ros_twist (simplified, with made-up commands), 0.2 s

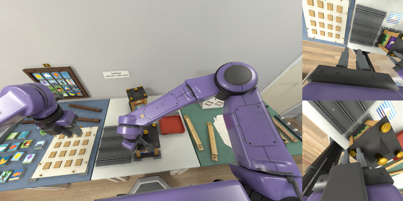R 309 45 182, 0 0 -100, 84 -54 0, 25. L 349 290 302, 0 0 -100, 1 -100 0, 26. Base. Camera 129 -9 705, 67 -8 -74, -11 -99 0

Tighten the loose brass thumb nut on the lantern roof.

right_twist: {linear: {x: 0.000, y: 0.000, z: 0.000}, angular: {x: 0.00, y: 0.00, z: 0.06}}
right_gripper: {position: 0.025}
left_twist: {linear: {x: 0.000, y: 0.000, z: 0.000}, angular: {x: 0.00, y: 0.00, z: 0.00}}
left_gripper: {position: 0.026}
cmd_vel: {linear: {x: 0.000, y: 0.000}, angular: {z: 0.00}}
